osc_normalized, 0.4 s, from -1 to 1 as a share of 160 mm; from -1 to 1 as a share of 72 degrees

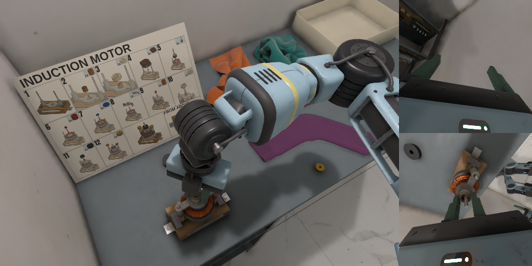R 436 -365 959, 3 14 -99, -98 21 0, 27. L 172 197 651, 63 -16 -76, 18 98 -6, 110. Base. Camera 400 -170 1507, 8 -54 -84, -99 -15 0

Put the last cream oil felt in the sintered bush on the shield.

[-0.011, 0.007, 0.003, 0.000, 0.000, 0.000, 0.53, 0.000, 0.000, 0.000, 0.000, 0.000, 0.000, -1.00, 0.000, 0.000, 0.000]
